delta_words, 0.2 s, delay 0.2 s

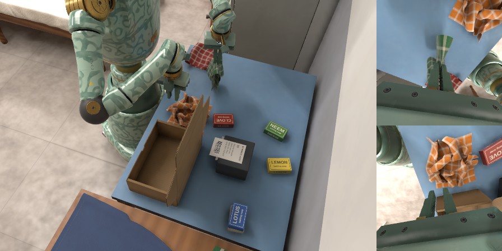R -53 925 764, -1 100 0, 94 1 -34, 18. L 115 915 940, -1 100 0, -100 -1 8, 4. Base. Camera 1063, 0 83 56, 100 0 0

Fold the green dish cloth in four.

R right 0 L left 17 near 6 cw 14 close 1 B500500500
